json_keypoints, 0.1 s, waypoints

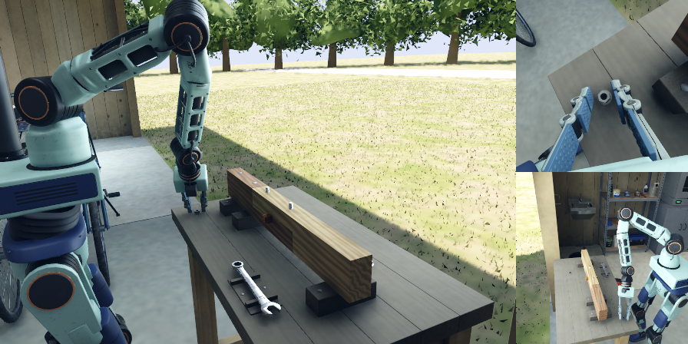R 394 141 26, 23 54 -81, 92 -39 0, 32. Base. Camera 25 -1009 492, 44 85 -29, 88 -48 -4
{"arm": {"points": [366.7, 76.1, 123.4, 370.4, 151.2, 26.4, 418.3, 130.8, 26.4]}, "base": [0.0, 0.0, 0.000]}

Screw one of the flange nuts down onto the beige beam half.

{"arm": {"points": [366.3, 76.1, 123.8, 369.8, 151.1, 26.7, 418.0, 131.0, 26.9]}, "base": [-0.1, -0.1, 0.000]}
